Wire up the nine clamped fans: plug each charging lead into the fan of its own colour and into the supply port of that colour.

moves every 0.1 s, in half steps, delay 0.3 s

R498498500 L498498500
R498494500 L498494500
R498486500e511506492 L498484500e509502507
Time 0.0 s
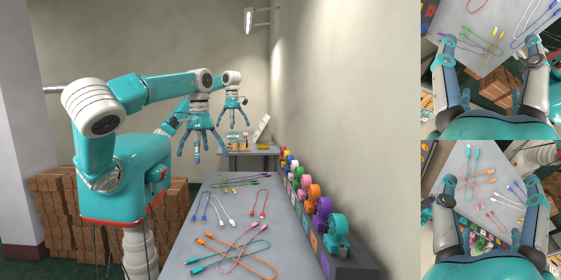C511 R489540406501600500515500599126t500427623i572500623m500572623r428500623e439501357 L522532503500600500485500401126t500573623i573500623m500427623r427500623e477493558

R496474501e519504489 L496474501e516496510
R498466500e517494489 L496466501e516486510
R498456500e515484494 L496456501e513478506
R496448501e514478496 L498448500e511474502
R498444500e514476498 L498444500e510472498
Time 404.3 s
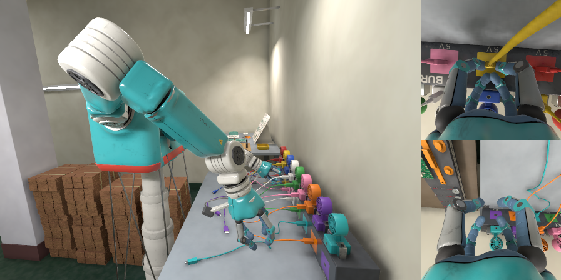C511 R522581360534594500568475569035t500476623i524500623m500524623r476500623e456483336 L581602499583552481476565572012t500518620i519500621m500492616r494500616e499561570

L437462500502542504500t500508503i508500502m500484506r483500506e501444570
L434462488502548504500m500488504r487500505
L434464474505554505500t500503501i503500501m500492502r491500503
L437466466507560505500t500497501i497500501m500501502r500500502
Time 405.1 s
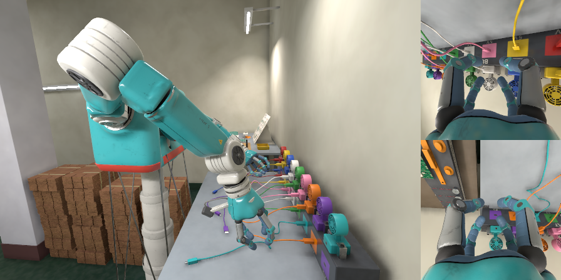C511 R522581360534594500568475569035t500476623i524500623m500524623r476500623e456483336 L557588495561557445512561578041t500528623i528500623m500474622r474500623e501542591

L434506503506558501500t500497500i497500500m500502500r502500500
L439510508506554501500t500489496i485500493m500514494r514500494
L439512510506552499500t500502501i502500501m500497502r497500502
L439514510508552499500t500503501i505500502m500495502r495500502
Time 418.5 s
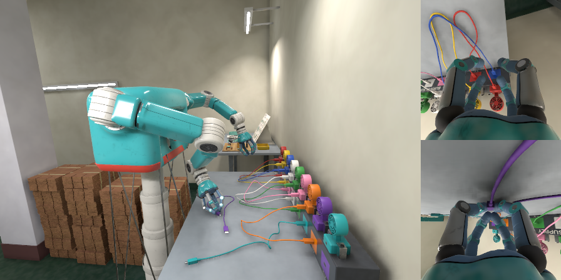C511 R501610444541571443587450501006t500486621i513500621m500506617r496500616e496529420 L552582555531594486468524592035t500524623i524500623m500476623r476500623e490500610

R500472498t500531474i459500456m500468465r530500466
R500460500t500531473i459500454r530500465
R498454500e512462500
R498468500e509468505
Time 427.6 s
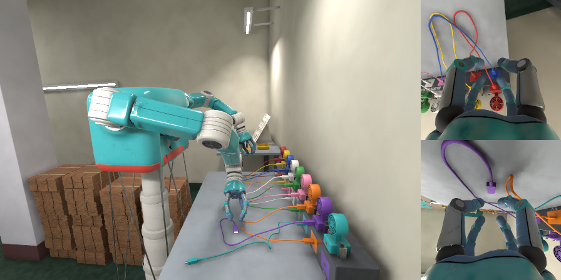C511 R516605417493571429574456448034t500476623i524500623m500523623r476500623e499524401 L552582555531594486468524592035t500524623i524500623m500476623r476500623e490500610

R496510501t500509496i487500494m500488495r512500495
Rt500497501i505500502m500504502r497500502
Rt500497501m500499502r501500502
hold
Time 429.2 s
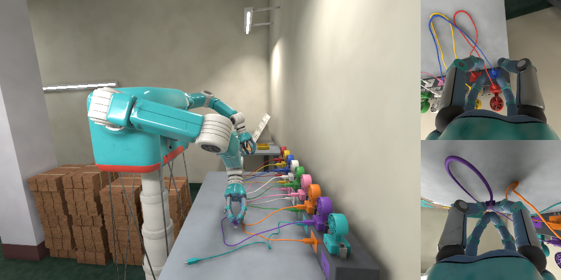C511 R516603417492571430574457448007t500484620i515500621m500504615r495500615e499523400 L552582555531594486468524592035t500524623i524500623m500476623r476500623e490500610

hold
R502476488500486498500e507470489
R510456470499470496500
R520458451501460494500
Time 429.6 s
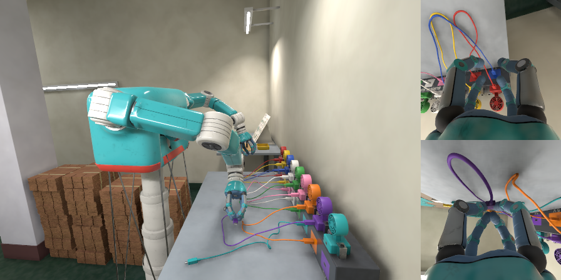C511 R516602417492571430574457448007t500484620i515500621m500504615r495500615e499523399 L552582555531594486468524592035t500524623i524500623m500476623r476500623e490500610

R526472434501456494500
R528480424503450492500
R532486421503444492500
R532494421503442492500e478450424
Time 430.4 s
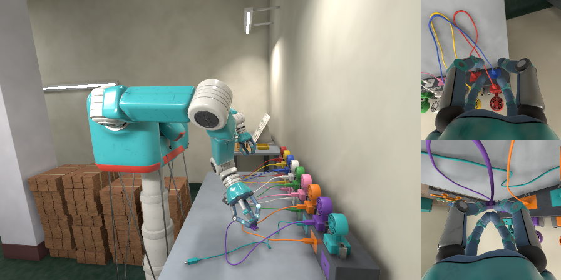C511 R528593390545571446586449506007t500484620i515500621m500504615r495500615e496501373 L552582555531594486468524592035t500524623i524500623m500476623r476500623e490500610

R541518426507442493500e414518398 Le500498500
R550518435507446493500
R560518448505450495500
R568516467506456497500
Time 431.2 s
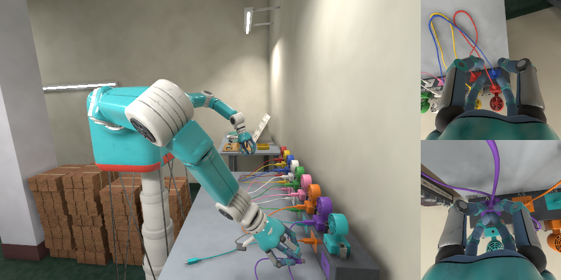C511 R550601366572570501556442559007t500484620i515500621m500504615r495500615e474506345 L552582555531594486468524592035t500524623i524500623m500476623r476500623e490500610

R506498501500500500500
hold
hold
R506496499500502500500
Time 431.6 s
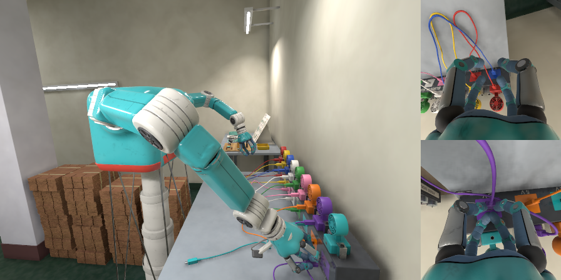C511 R557602365572570503554442561007t500484620i515500621m500504615r495500615e476509347 L552582555531594486468524592035t500524623i524500623m500476623r476500623e490500610

R512496496502504500500
R514496496
R514498498500502500500
R516498498
R520496497
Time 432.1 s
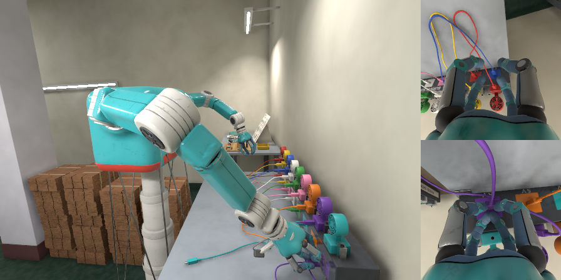C511 R558602364572570503555441559007t500484620i515500621m500504615r495500615e478509348 L552582555531594486468524592035t500524623i524500623m500476623r476500623e490500610

hold
hold
hold
hold
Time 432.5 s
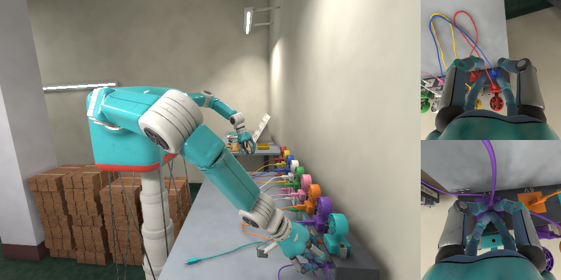C511 R560602364571571503556442559007t500484620i515500621m500504615r495500615e479509349 L552582555532594486468524592035t500524623i524500623m500476623r476500623e490500610

R514492496499500492500
R512490496498500484500e487518490
R516490496494502472500e476542483
R518492496493502465500
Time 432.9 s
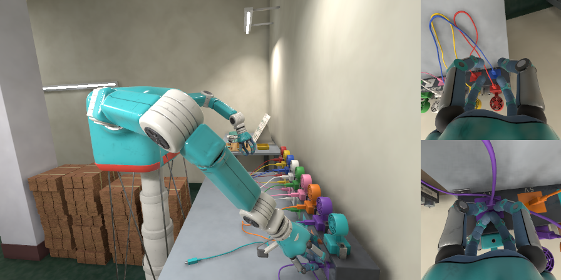C511 R560602364571571503556442559007t500484620i515500621m500504615r495500615e479509349 L552582555532594486468524592035t500524623i524500623m500476623r476500623e490500610

R513492494496502466500
R519492493496502472500
R521490493496502482500
hold
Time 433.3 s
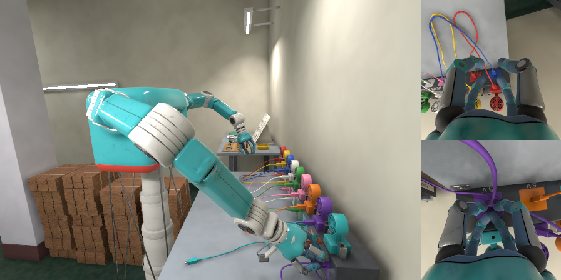C511 R561602364581559501546435561006t500484620i515500622m500504615r495500615e473517345 L552582555532594486468524592035t500524623i524500623m500476623r476500623e490501610

hold
R522490495
R522488495
R526488495
hold
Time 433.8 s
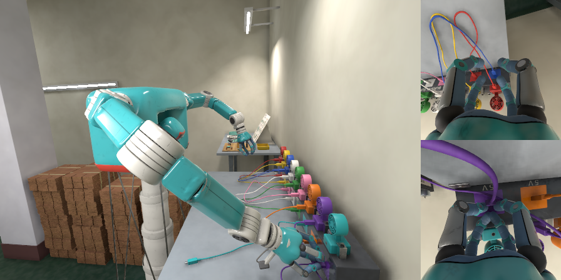C511 R561602364586550500539432562006t500484620i516500622m500504615r495500615e470523344 L552582555532594486468524592035t500524623i524500623m500476623r476500623e490501610

R528488494
hold
hold
R512494498499500496500t500529478i460500459m500473473r528500473
R498496500500500500500t500517491i473500481m500488492r514500491
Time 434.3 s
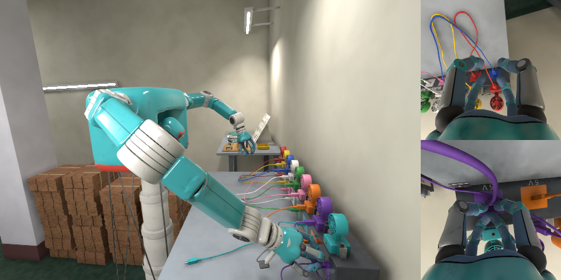C511 R561601364586551500540432562006t500485620i516500622m500504615r495500615e470522344 L552582555532594486468525592035t500524623i524500623m500476623r476500623e490501610

R496498501t500500501i497500498m500510505r491500505
R492496501t500491503i508500501m500520508r481500507
R478482503t500485503i515500501m500523507r478500506
R463468507500504500500t500484502i516500501m500518504
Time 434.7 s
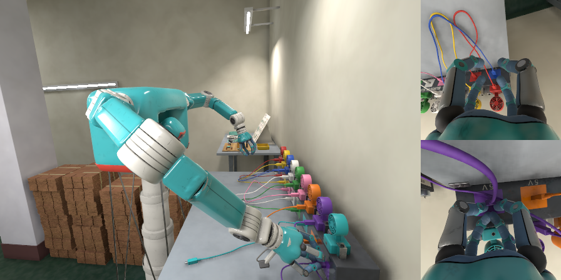C511 R561601364586551501540432562008t500484620i516500622m500505617r493500617e469522343 L553582555531594486468524592035t500524623i524500623m500476623r476500623e490501610

R459462509500518500500t500491501i509500501e499460490
R457466510500534502500t500499500i502500500
R453472510499546504500
R449478511499552506500t500503500i499500500
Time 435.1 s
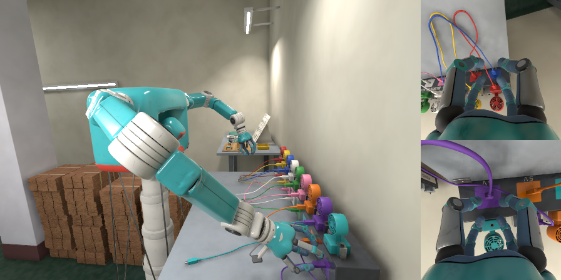C511 R555597365586551498542432560043t500470623i528500623m500526623r474500623e467519341 L552582555531594486468524592035t500524623i524500623m500476623r476500623e490501610

R445484515499556508500e527508523
R444488515501562508500t500504500i496500500m500496500r504500500e534514530
R444492515501564506500t500506500i495500500m500495500r505500500e537526538
R445494515501566506500e533534538
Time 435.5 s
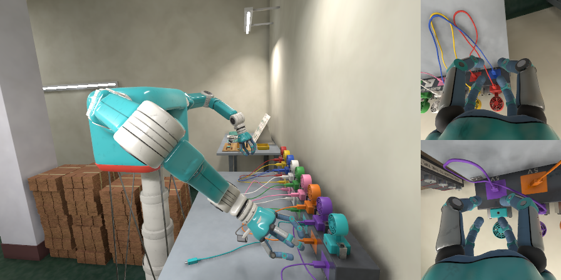C511 R545592366578554469562434542044t500471623i529500623m500528623r472500623e470514342 L552582555531594486468524592035t500524623i524500623m500476623r476500623e490501610

R447496515501566506500t500504500i495500500m500496500r505500500e529538539
R449498515503564506500t500505498i493500498m500493498r507500498e525538539
R451500514503564506500t500515493i479500490m500479490r521500490e519538536
R451498512503566506500t500505498i494500498m500494498r506500498e520524534
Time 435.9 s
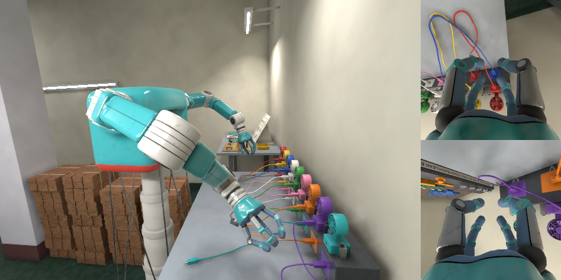C511 R533591369553558438577437507034t500477623i524500623m500524623r476500623e477518349 L552582555531594486468524592035t500524623i524500623m500476623r476500623e490501610

R451500512505566505500t500496502i504500502m500504502r495500502e527506535
R455498512504564503500r489500505e528488531
R453500512504564503500e523482525
R451502512506564501500e518480518
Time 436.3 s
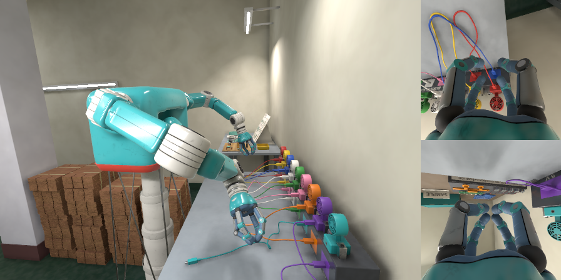C511 R521592372515561422574440468013t500486620i512500619m500512619r488500619e482525357 L552582555531594486468524592035t500524623i524500623m500476623r476500623e490501610

R451502510506564501500e516476512
R449502511506564501500e511474505
R449504511506564499500e506472499
R447506511506564499500e501470492
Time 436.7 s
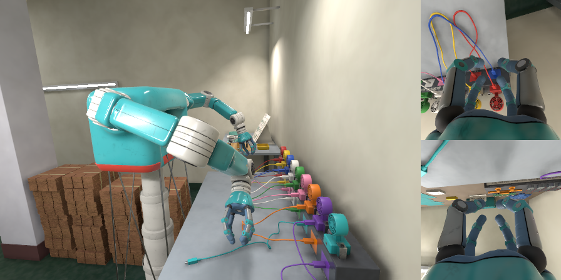C511 R509593375473565429546444432029t500478623i521500623m500521623r479500623e488521363 L552582555531594486468524592035t500524623i524500623m500476623r476500623e490501610

R445506511506564499500e491478481
R443504509506564499500e475494463
R443504509506558497500
R445506509504552498500
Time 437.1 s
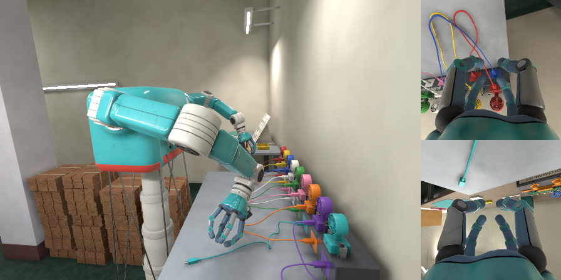C511 R497594378444568452508447416029t500478623i521500623m500521623r479500623e488515361 L552582555531594486468524592035t500524623i524500623m500476623r476500623e490501610

R449504511502542498500
R455504510502532498500
R472502506502518500500
hold
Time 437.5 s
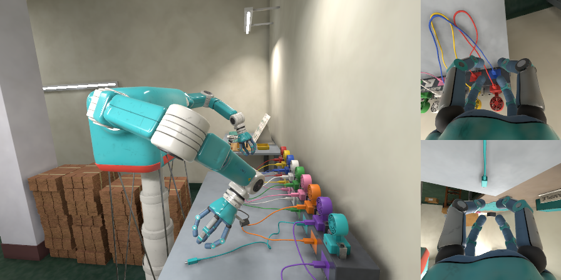C511 R485596381432570478474449418029t500478623i521500623m500521623r479500623e480516351 L552582555531594486468524592035t500524623i524500623m500476623r476500623e490501610

hold
hold
R490526497500498500500
R483554494500496500500
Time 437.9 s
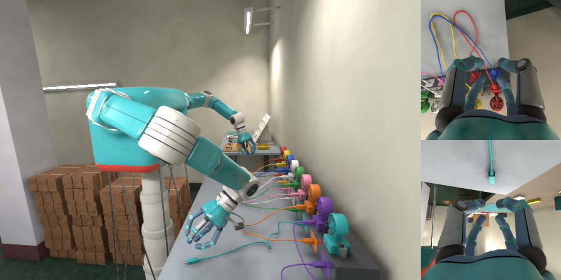C511 R481597381431570485467450420029t500478623i521500623m500521623r479500623e477516349 L552582555531594486468524592035t500524623i524500623m500476623r476500623e490501610

R485558496500496500500
R494548499500496498500t500503500i498500500m500498500r502500500
R498530500t500508497i490500496m500489496r511500496
R498514500t500502500i498500500m500499500r502500500
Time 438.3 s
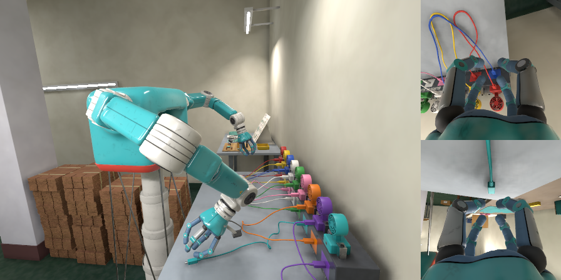C511 R479606381431570483469450419029t500478623i521500623m500521623r479500623e477522350 L552582555531594486468524592035t500524623i524500623m500476623r476500623e490501610

R498504500t500509495i487500494m500487494r513500494
Rt500497501i503500502m500504502r496500502
Ri505500502m500500502r500500502
Rt500503499i495500498m500497499r503500499
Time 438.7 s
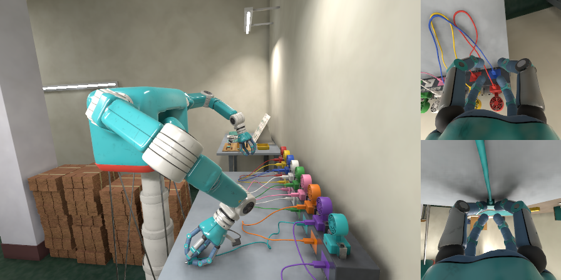C511 R479610381432571482470450419019t500483622i516500621m500515621r485500621e477525352 L552582555531594486468524592035t500524623i524500623m500476623r476500623e490501610

Rt500521488i472500481m500473481r527500481
Rt500532475i458500460m500460460r540500460
R500496500t500532472i459500456m500465460r535500460
R500486500t500530474m500469466r532500465
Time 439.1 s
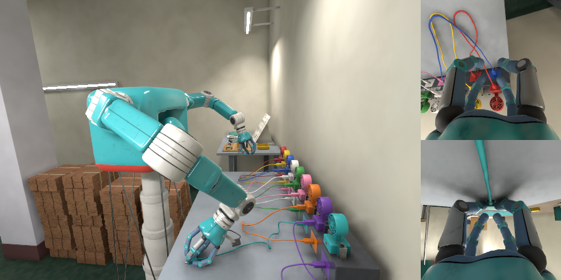C511 R479610381432571482470450419016t500483622i515500621m500512621r487500621e477525352 L552582555531594486468524592035t500524623i524500623m500476623r476500623e490501610

R498472500t500529475
R498458500
R500452500e501466490
R500468500
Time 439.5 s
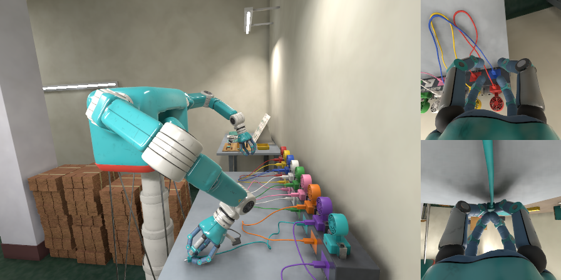C511 R479609381432571482469450419003t500487620i513500621m500503616r495500616e477525351 L552582555531594486468524592035t500524623i524500623m500476623r476500623e490501610

R498488500
hold
hold
R508478499500482500500
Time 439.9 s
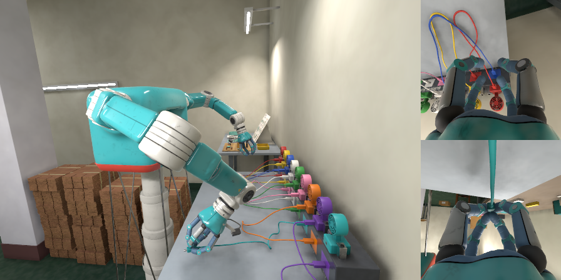C511 R479602381432571482470450419003t500487620i513500621m500503616r495500616e477519349 L552582555531594486468524592035t500524623i524500623m500476623r476500623e490500610

R520460497500462500500
R534462496500452500500
R545474492500446500500
R555482491500440500500
R559484490500436500500
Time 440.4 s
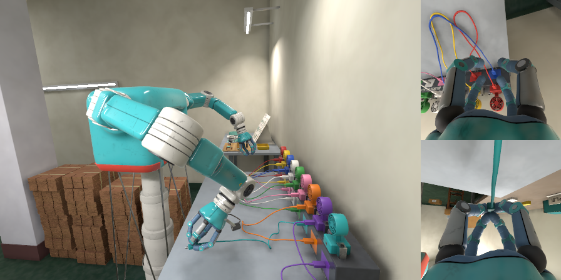C511 R482597380436571470485450415003t500487620i513500621m500503616r495500616e481515352 L552582555531594486468524592035t500524623i524500623m500476623r476500623e490500610

R557486491500434500500
R553488491498434500500e524478529
R551490491500434498500e519474524
R551490489500434498500
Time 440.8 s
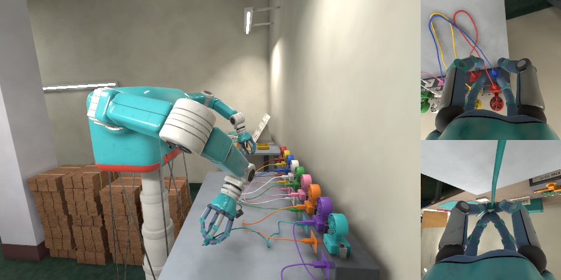C511 R493593377452571448519450415003t500487620i513500621m500503616r495500616e486513358 L552582555531594486468524592035t500524623i524500623m500476623r476500623e490500610

R551490489500434500500
R549490490500434500500t500529476i460501455
R549490488500434500500
R549490488500434498500e495466491
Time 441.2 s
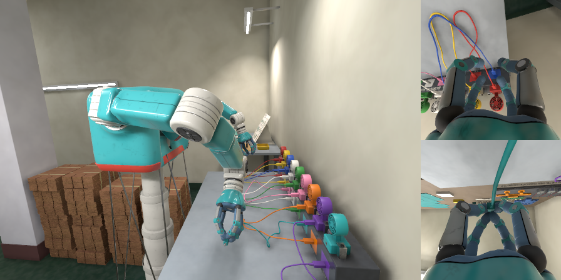C511 R507591374488570430561450439003t500487620i513500621m500503616r495500616e490507363 L552582555531594486468524592035t500524623i524500623m500476623r476500623e490500610

R549490488500434498500e490466483
R551488487500432500500e483464476
R553488485500434500500e478466473
R555490485502434498500
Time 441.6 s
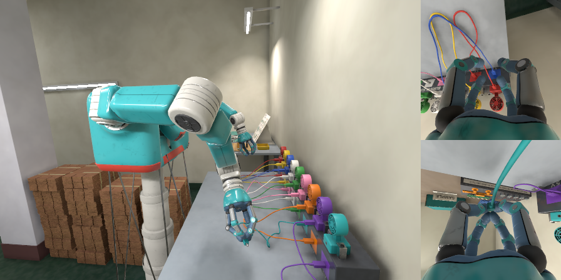C511 R518590372519570431581450471003t500487620i513500621m500503616r495500616e489502362 L552582555531594486468524592035t500524623i524500623m500476623r476500623e490501610

R556490485502434498500e457488451
R558488484500434498500e451498446
R558492482500438498500e451504450
R558494484500442498500
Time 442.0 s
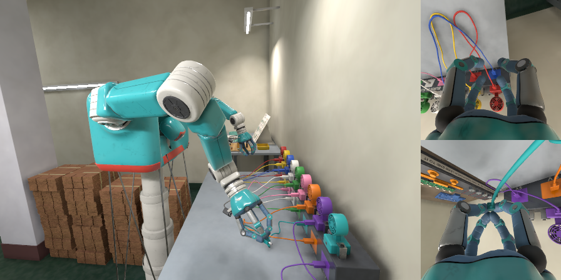C511 R532588369553570452584450519003t500487620i513500621m500503616r495500616e482494353 L552582555531594486468524592035t500524623i524500623m500476623r476500623e490501610

R557498489500448500500
R553502491502456500500i460501454
R549502492502474500500
R543502492500490500500
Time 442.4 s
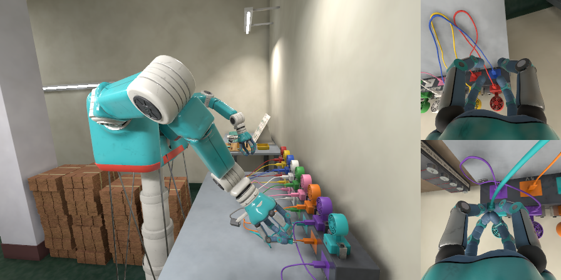C511 R545587366569569480567449554003t500487620i513500621m500503616r495500616e475494345 L552582555531594486468524592035t500524623i524500623m500476623r476500623e490500610

R528498498
R508498501
hold
hold
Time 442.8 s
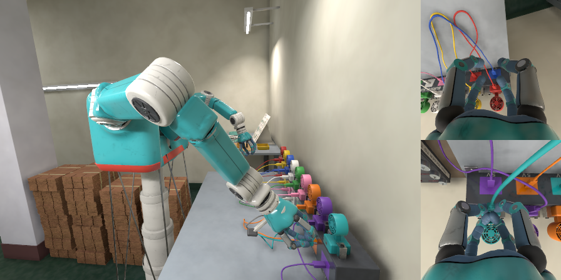C511 R556588365571570492557449565003t500487620i513500621m500503616r495500616e477496347 L552582555531594486468524592035t500524623i524500623m500476623r476500623e490500610

R506498499501500496500
R514498500501502494500
R516498498
R516496498
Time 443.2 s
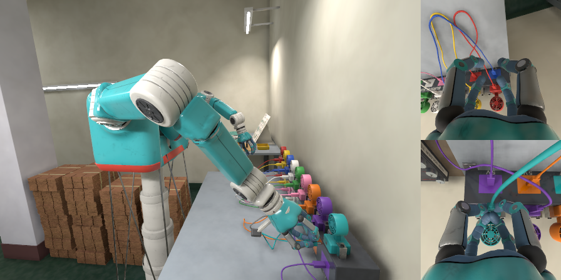C511 R556588365571570492557449565003t500487620i513500621m500503616r495500616e477496347 L552582555531594486468524592035t500524623i524500623m500476623r476500623e490500610

R516496500t500529477i460501454
R518496498i460501454e514496514
Ri460501454e512494513
R512494496i460501454
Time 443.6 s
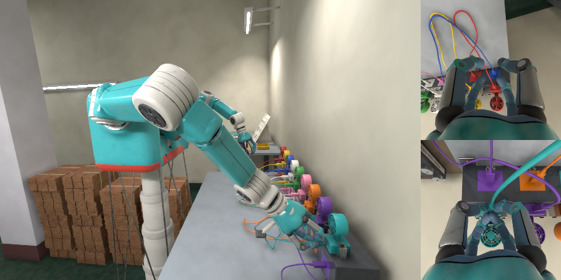C511 R560588364573568491556448564003t500487620i513500621m500503616r495500616e478498348 L552582555531594486468524592035t500524623i524500623m500476623r476500623e490500610

Ri459501453
hold
Ri459501453
Ri459501453
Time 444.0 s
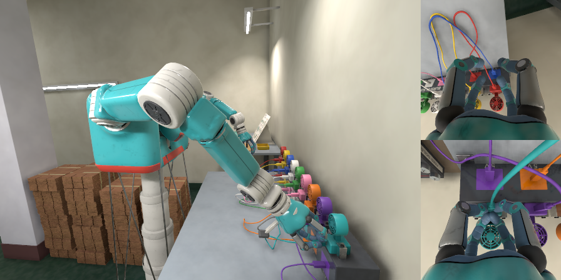C511 R561588364573568492556448564003t500487620i513500621m500503616r495500616e479497350 L552582555531594486468524592035t500524623i524500623m500476623r476500623e490501610

Rt501528477i459501452
Rt501528477i459501452
Ri459501453
R506496499500500498500i459501453
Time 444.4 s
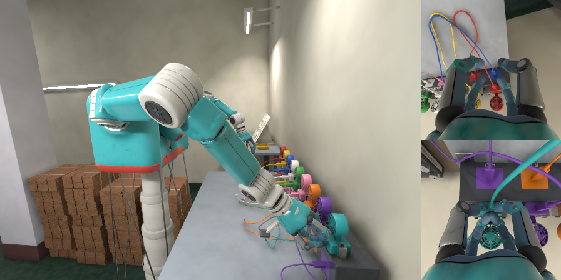C511 R562588364573568492556448564003t500487620i513500621m500503616r495500616e480497350 L552582555532594486468524592035t500524623i524500623m500476623r476500623e490501610

R512496496499500496500t501528478i459501453
R516496496499500492500t501528478i459501453
R518496496496502488500t501528478i459501453
R518496498496502488500t501528478i459501453
R520496495498500488500t500530474i459500456
